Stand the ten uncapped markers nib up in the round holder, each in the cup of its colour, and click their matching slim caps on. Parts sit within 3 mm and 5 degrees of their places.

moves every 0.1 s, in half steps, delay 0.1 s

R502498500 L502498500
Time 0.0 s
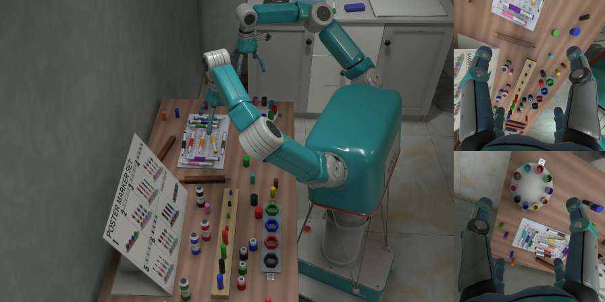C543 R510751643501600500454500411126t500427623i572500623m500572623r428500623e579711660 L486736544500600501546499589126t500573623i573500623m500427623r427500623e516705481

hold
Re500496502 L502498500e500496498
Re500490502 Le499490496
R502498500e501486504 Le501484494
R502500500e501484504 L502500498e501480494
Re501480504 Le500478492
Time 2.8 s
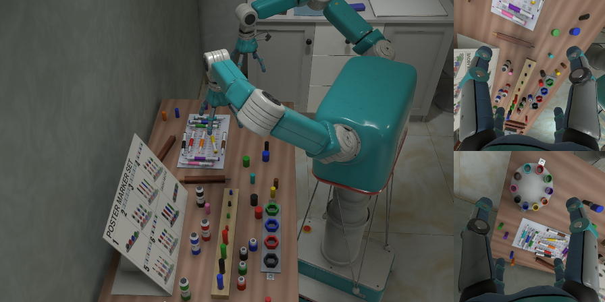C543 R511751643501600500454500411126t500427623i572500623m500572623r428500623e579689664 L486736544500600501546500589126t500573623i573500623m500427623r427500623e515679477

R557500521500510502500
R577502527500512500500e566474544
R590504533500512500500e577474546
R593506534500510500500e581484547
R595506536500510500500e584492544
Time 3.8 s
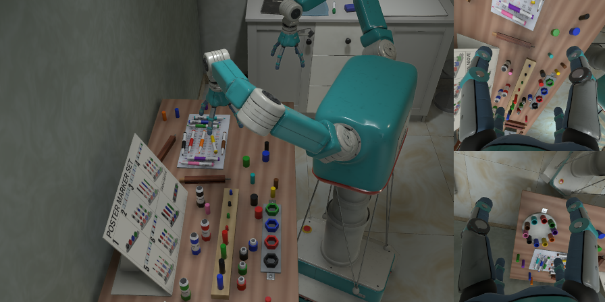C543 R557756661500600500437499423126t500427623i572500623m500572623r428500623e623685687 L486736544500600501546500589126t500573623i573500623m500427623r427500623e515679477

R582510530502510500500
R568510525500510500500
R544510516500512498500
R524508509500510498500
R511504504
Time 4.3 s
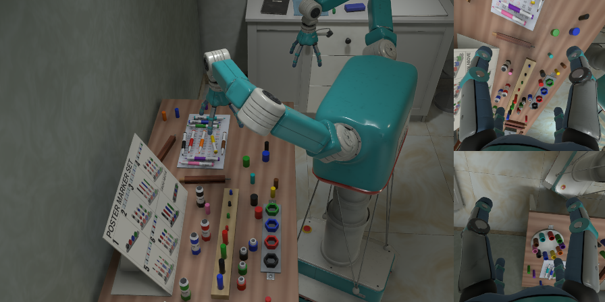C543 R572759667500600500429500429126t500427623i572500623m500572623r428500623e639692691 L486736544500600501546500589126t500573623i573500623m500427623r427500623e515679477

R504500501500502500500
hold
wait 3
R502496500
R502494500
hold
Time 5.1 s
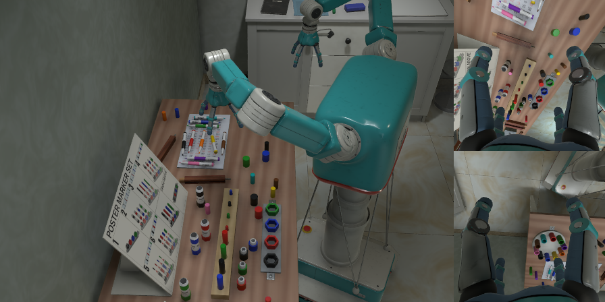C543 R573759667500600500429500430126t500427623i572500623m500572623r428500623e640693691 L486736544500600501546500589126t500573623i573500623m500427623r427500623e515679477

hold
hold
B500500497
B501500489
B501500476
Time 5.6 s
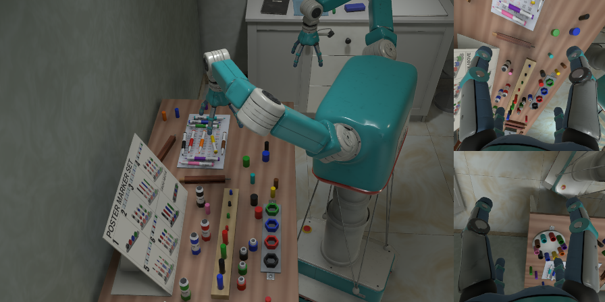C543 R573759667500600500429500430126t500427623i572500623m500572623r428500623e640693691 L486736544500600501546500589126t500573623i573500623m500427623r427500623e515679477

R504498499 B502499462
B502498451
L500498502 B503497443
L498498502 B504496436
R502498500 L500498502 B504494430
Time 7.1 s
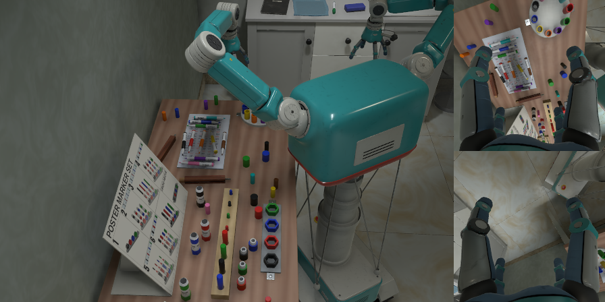C543 R638759669500600500401500487126t500427623i572500623m500572623r428500623e705693649 L494736623500600500591500542126t500573623i573500623m500427623r427500623e477679550

R498498498 L499498496
R499496496
hold
L500498500500498500500
hold
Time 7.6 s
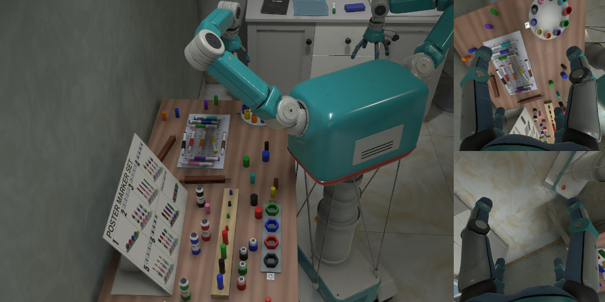C543 R638759669500600500401500488126t500427623i572500623m500572623r428500623e706693647 L494736624500600500591500542126t500573623i573500623m500427623r427500623e477679553

hold
L502496498
hold
hold
hold
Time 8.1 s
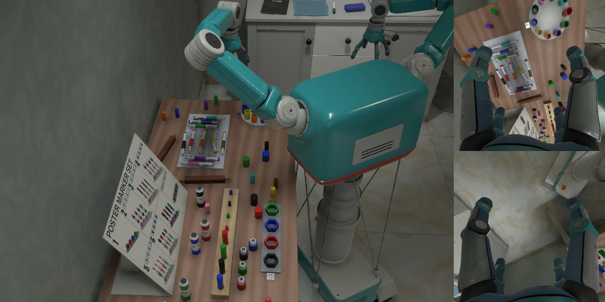C543 R638759669500600500401500488126t500427623i572500623m500572623r428500623e706693647 L494736624500600500591500542126t500573623i573500623m500427623r427500623e477679553

L493512504500496502500t500493500i493500500m500507500r507500500 B500500500
L482528510500492502500t500488500i488500500m500512500r512500500
L469548517500490502500t500489500i489500500m500511500r511500500
L459564519500488502500t500491500i489500500m500511500r511500500
L456582523501488504500t500494500i489500500m500511500r511500500
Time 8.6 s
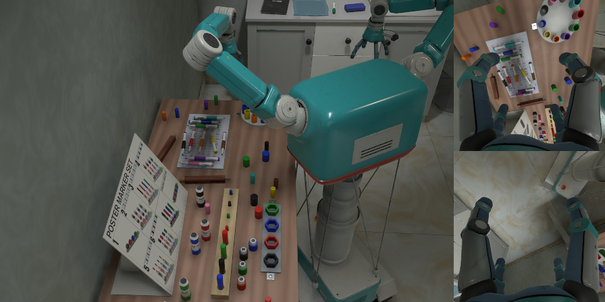C543 R638759669500600500401500488126t500427623i572500623m500572623r428500623e706693648 L488746627499600500587501549106t500560623i560500623m500440623r440500623e474682557

L451598528501490504500t500495500i489500500m500511500r511500500e477544535
L455608528500490502500t500495500i489500500m500511500r511500500e477548537
L458610523502490502500t500494500i489500500m500511500r511500500e484546540
L465606519503490504500t500493500i489500500m500511500r511500500e490544541
L471602516501490504500t500492500i489500500m500512500r512500500e487550537
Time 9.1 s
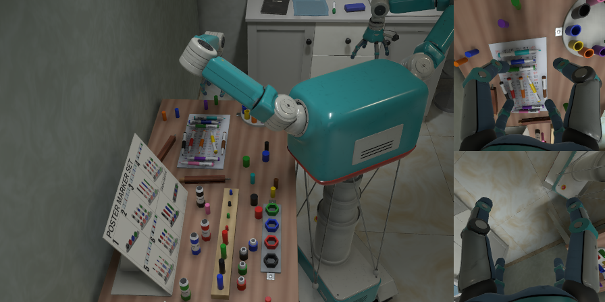C543 R638759669500600500401500488126t500427623i572500623m500572623r428500623e706693647 L477772634496600500583503556083t500552624i545500624m500455624r455500624e470692565

L480588510501490504500t500491500i488500500m500512500r512500500e486550529
L489570504502490502500t500491500i488500500m500512500r512500500
L496546501502490502500t500489500i487500500m500513500r512500500
L500528500501490504500t500488500i494500500m500506500r506500500
L502512498t500487499i494500499m500505499r506500499
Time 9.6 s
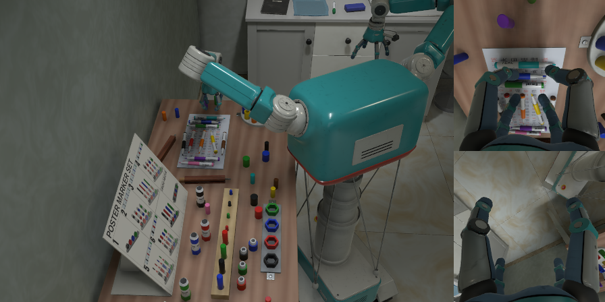C543 R638759669500600500401500488126t500427623i572500623m500572623r428500623e706693647 L472792636494600501577504564051t500537624i528500624m500473624r472500624e468703573

L502502498t500495499i494500498m500506498r506500498
Lt500488496i479500492m500520492r521500492
Lt500496500i499500500m500501500r501500500
Lt500489497i488500495m500511495r512500495
Lt500501501i509500503m500491503r491500503
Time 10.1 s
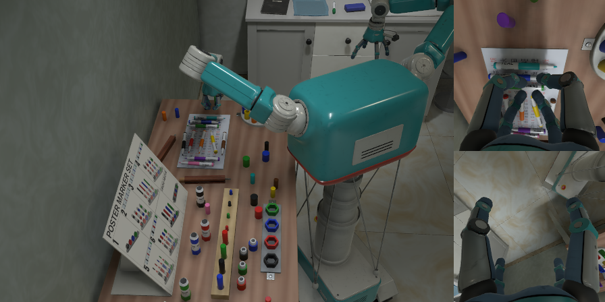C543 R638759669500600500401500488126t500427623i572500623m500572623r428500623e706693647 L472793636493600500576505565025t500522622i516500620m500484620r484500620e468703574

L500496498t500502502
L501494496t500504502
hold
Li502500501r498500501
hold
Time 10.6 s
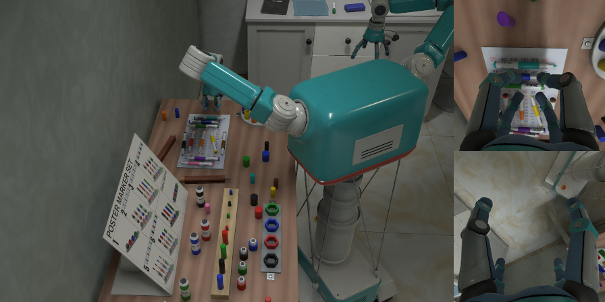C543 R638759669500600500401500488126t500427623i572500623m500572623r428500623e706693647 L473793636493600500576505565033t500524623i523500623m500477623r477500623e468703574

hold
L500512502
L501530506502498500500
L500542508
L500544508
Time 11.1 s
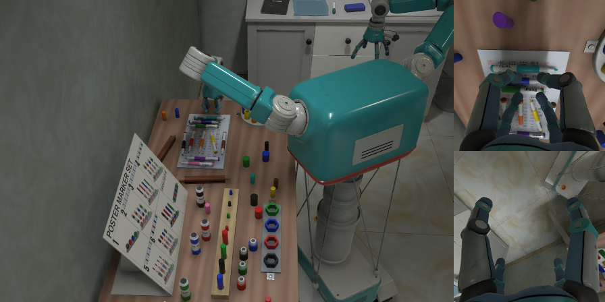C543 R638759669500600500401500488126t500427623i572500623m500572623r428500623e706693647 L473798637493600501575505566034t500524623i524500623m500476623r476500623e468705575

L501542506502500502500
L502536502
L500526502
L500516502
L501510504
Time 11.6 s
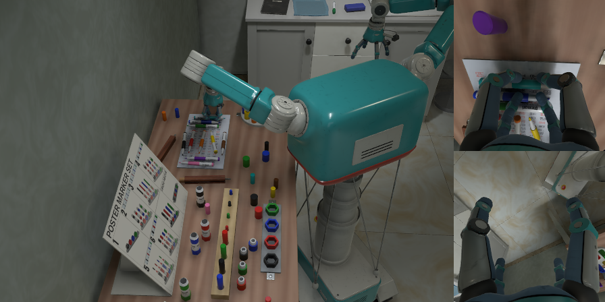C543 R638759669500600500401500488126t500427623i572500623m500572623r428500623e706693647 L473808639492600502575505566034t500524623i524500623m500476623r476500623e468711580

L501506504
hold
hold
hold
L502500498t500496500i495500500m500504500r505500500
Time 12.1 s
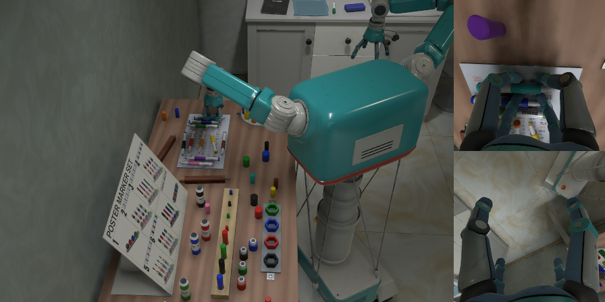C543 R638759669500600500401500488126t500427623i572500623m500572623r428500623e706693647 L473809639492600502575504566034t500524623i524500623m500476623r476500623e468712581

L502502498
L500502498t500496500i495500500r505500500
Lt500496500i494500500m500504500r505500500
Lt500496500i494500500m500504500r505500500
Lt500499500i496500499m500504500r499500500
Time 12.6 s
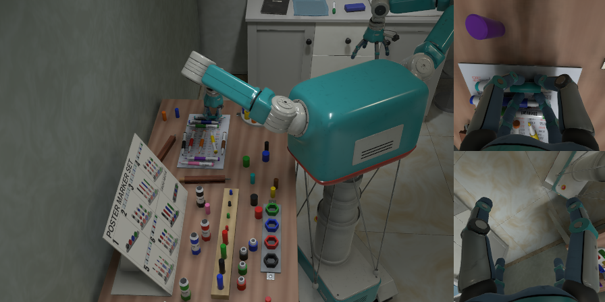C543 R638759669500600500401500488126t500427623i572500623m500572623r428500623e706693647 L473810639493600502575504566025t500519623i518500624m500480623r481500623e468712581

L500500498500500500500t500497499i494500497m500505498r506500498
L500496498t500492496i488500493m500511494r512500494
L500482498t500489494i483500491m500516492r518500491
L502462500500500498500r516500492
L513444503502498489500m500514493
L526438505502496479500t500491496i485500492e495476475
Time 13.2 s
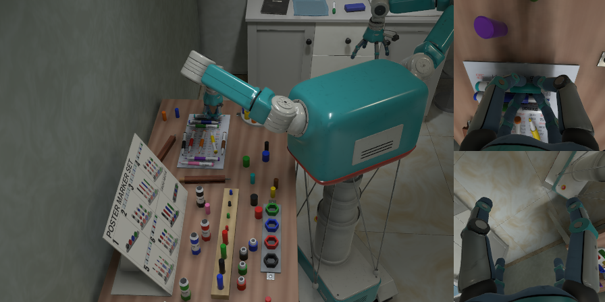C543 R638759669500600500401500488126t500427623i572500623m500572623r428500623e706693647 L473806639493600502575504566020t500516622i516500623m500483622r483500622e468711580

L540440506503494467500
L549444508504492458500
L553448510505492454500
L555450511505492452500
L557452511505490452500
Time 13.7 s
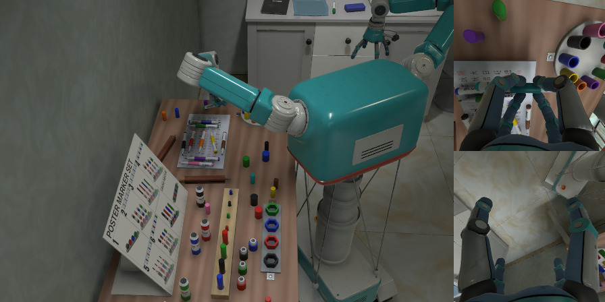C543 R638759669500600500401500488126t500427623i572500623m500572623r428500623e706693647 L486789642529596506567475570020t500517622i516500623m500483622r483500622e464710572

L559454510505490454500
L561458510505492454500
L564464512506492452500
L566472513506490452500
L570478512505490452500
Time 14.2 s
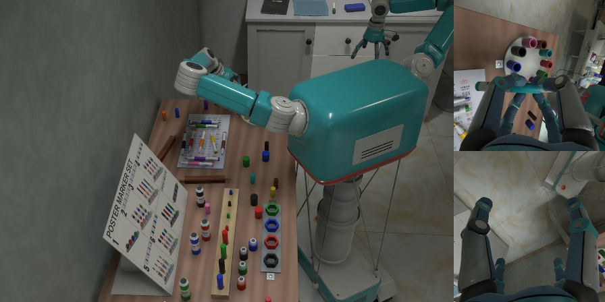C543 R638759669500600500401500488126t500427623i572500623m500572623r428500623e706693647 L502779645563576514546449572020t500517622i516500623m500483622r483500622e462715569

L572484512505492452500e495538505
L574490512505492452500e495546507
L576496513505492454500
L576500511505492454500
L572502512505492454500
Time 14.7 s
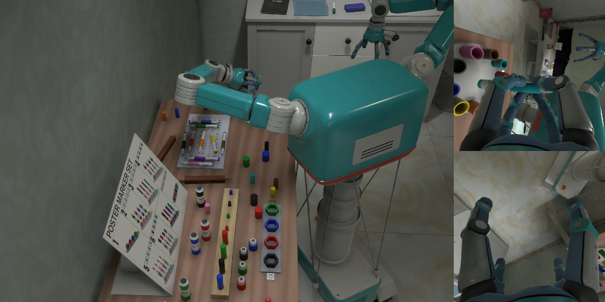C543 R638759669500600500401500488126t500427623i572500623m500572623r428500623e706693647 L522775649588542523514432572019t500516622i515500622m500484622r484500622e460728571

L564504512505490454500
L538510505505492464500
L512518500504496479500
L502512500502498489500
hold
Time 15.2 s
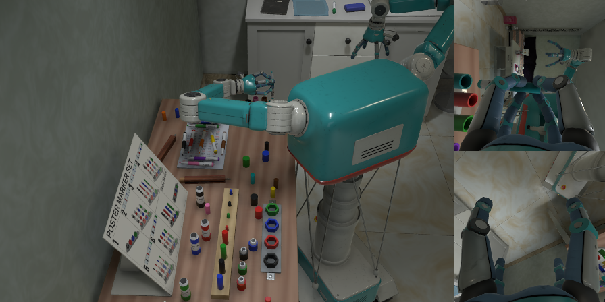C543 R638759669500600500401500488126t500427623i572500623m500572623r428500623e706693647 L535777652595508530485429569019t500516622i515500622m500484622r484500622e461747572

hold
hold
L500502498499500506500
L500506500500500510500i487500493m499512494
L500506502500500512500
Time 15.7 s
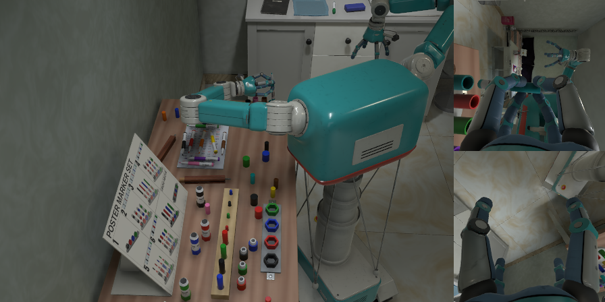C543 R638759669500600500401500488126t500427623i572500623m500572623r428500623e706693647 L535779652595509530485429569019t500516622i515500622m500484622r484500622e461747572

L502508502500500510500
L502516502499500506500m499512494
L502526500m499512494
L500534498i487501494m499512494
L502536498i487501494m499512494e505516505
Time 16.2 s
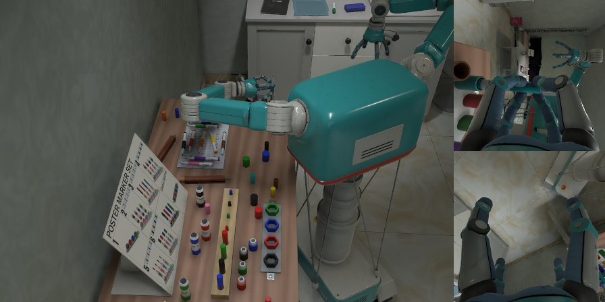C543 R638759669500600500401500488126t500427623i572500623m500572623r428500623e706693647 L535783653594515530489429569019t500516622i515500622m500484622r484500622e462748573

L502530498i487501494m499512494r515501492
L502520498m498512494r515501492
L502510498t500491495m498512494r515501492
Li487501493m498512494r515501492
Li487501493m498512494r515501492
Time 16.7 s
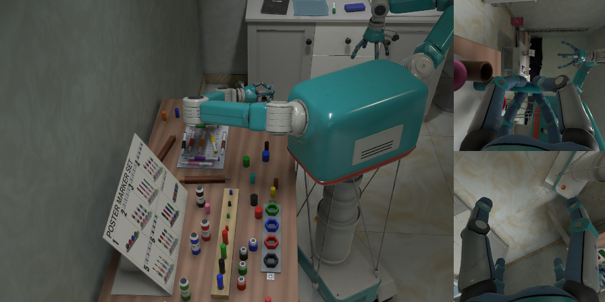C543 R638759669500600500401500488126t500427623i572500623m500572623r428500623e706693647 L535791653594515530489429569019t500516622i515500622m500484622r484500622e463751574

Li487501493m498512494r515501492
Lt500493497i490501496m499509496r512501495
L500496498t500498499i496500499m500503499r504500498
L495496497t500501500i501500500m500499500r499500500
L493494495t500502500i502500500m500498500r498500500
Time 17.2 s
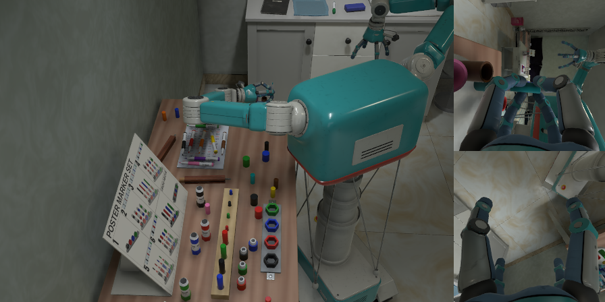C543 R638759669500600500401500488126t500427623i572500623m500572623r428500623e706693647 L535791653594515530489429569020t500517622i516500623m500483622r483500623e463751574

L489490494t500503500i503500500m500497500r497500500
L480482492t500503500i503500500m500496500r497500500
L469476488m500498500
L454480475493494506500t500502500i504500500m500498500r497500500
L437488460486486511500t500502500i504500500m500498501
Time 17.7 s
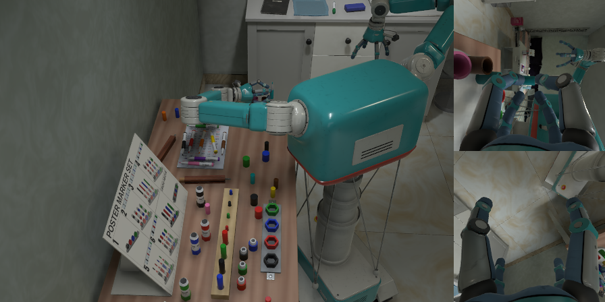C543 R638759669500600500401500488126t500427623i572500623m500572623r428500623e706693647 L529787650594516530489429570028t500521623i520500623m500480622r479500623e460747569

L426492446477480519500m500497501r498500500
L421496441470474524500
Re500498500 L421498441467470527500t500501501e486414423
L421500441467470527500e495414427
L419498443467470527500
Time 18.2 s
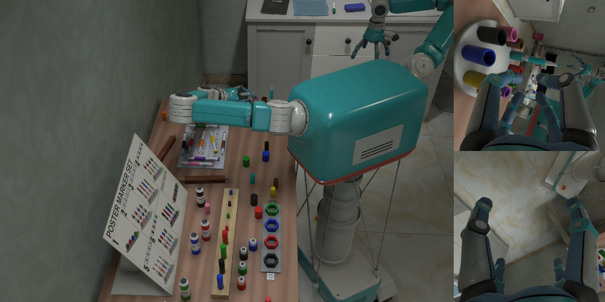C543 R638759669500600500401500488126t500427623i572500623m500572623r428500623e706693647 L508787636579543543484446583033t500523623i523500623m500477623r477500623e455727548

L421498443467470527500
L421498443467470527500
L421502443467470527500
L419502443465470528500
L421502445464470526500
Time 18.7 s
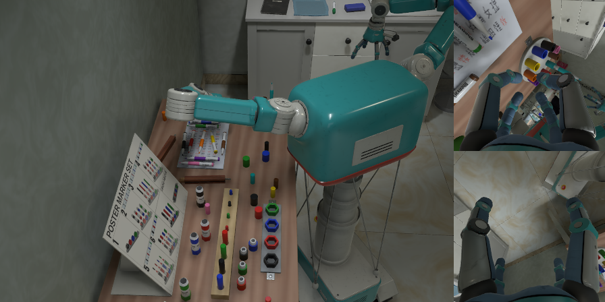C543 R638759669500600500401500488126t500427623i572500623m500572623r428500623e706694647 L485789620552573544470467590033t500524623i523500623m500477623r477500623e458713532

L421502445465470528500e510482467
L419504443465470528500e509484472
L419504445467470527500
L422504447467470527500
L429504453467470527500
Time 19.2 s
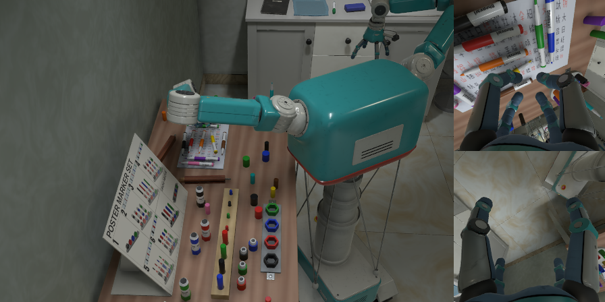C543 R638759669500600500401500488126t500427623i572500623m500572623r428500623e706693647 L463790605520594527450486586033t500524623i523500623m500477623r477500623e460710524

L443504461470474524500
L464508475477480519500
L483510489486488513500
L495506497493494506500
L500500498
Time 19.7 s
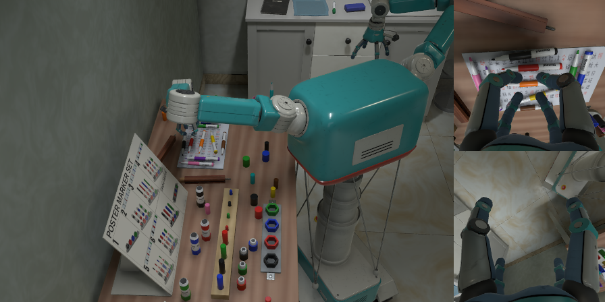C543 R638759669500600500401500488126t500427623i572500623m500572623r428500623e706693647 L451793597500600509437493577033t500524623i523500623m500477623r477500623e460710527

hold
hold
L504514499
L504532499
L504542499
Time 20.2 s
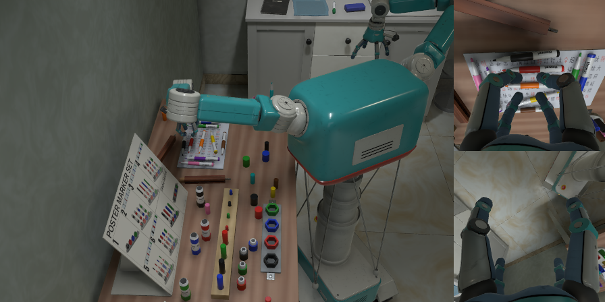C543 R638759669500600500401500488126t500427623i572500623m500572623r428500623e706693647 L451794597500600508436494577033t500524623i523500623m500477623r477500623e460710527

L504544499498500500500
L504542499
L502536500
L502526500
L504518499
